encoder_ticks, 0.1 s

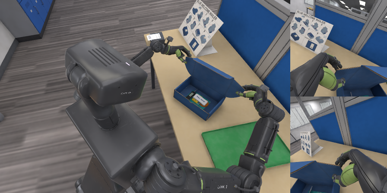R joints 51 35 -33 74 76 -50 37, 663 -179 979, 11 79 -60, 99 -14 0, 28, tips 15 25 124, 24 68 125, 6 67 126, -10 41 66, -21 39 60. L joints 44 30 -21 79 64 -55 41, 657 175 979, 15 -80 -59, -98 -19 1, 30, tips 15 -23 124, 24 -68 126, 6 -68 125, -10 -40 66, -21 -39 60. Torso joints 412. Base. Camera -16 -257 1664, 34 48 -81, 75 -66 -7
2625,2449,1669,2885,2912,1480,2465,28,15,25,124,24,68,125,6,67,126,-10,41,66,-21,39,60,2551,2387,1804,2944,2774,1420,2517,30,15,-23,124,24,-68,126,6,-68,125,-10,-40,66,-21,-39,60,412,0,0,2048

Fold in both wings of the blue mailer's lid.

2625,2449,1669,2886,2912,1480,2465,20,15,29,124,24,63,125,6,61,126,-10,41,66,-21,39,60,2551,2387,1804,2944,2774,1419,2517,22,15,-27,124,24,-63,126,6,-63,125,-10,-40,66,-21,-39,59,412,0,0,2048
